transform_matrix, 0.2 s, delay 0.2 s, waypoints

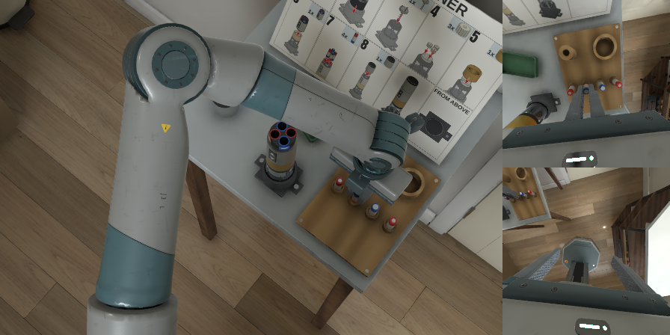R 399 -20 330, 0 0 -100, 0 -100 0, 128. L 552 354 53, 0 0 -100, 34 -94 0, 13. Camera 202 125 1253, 16 29 -94, 87 -50 -1
right matrix: 1.000 0.000 -0.003 0.399 0.000 -1.000 -0.002 -0.020 -0.003 0.002 -1.000 0.330; gripper: 0.128
left matrix: 0.942 0.337 0.004 0.552 0.337 -0.942 0.000 0.354 0.003 0.002 -1.000 0.053; gripper: 0.013

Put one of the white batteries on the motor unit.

right matrix: 1.000 0.000 -0.001 0.398 0.000 -1.000 0.000 -0.020 -0.001 0.000 -1.000 0.330
left matrix: 0.937 0.348 0.001 0.546 0.348 -0.937 0.000 0.362 0.001 0.000 -1.000 0.153; gripper: 0.000
